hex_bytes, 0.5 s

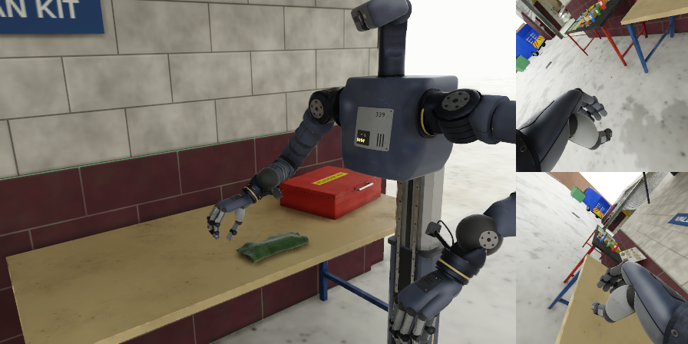R -126 495 1159, -33 93 -18, -81 -38 -45, 27, tips 14 26 124, 21 68 125, 4 68 125, -13 69 121, -28 71 110. L 266 501 662, 1 100 0, 98 -1 21, 24, tips 15 -27 124, 21 -66 125, 4 -66 125, -12 -67 121, -28 -69 109. Base. Camera 697, -1 25 97, 100 4 0

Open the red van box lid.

800800800800800800B6E800800800800800800800800800800800800800800800800800800800800800BF080080080080080080080080080080080080080080080041280C7AF
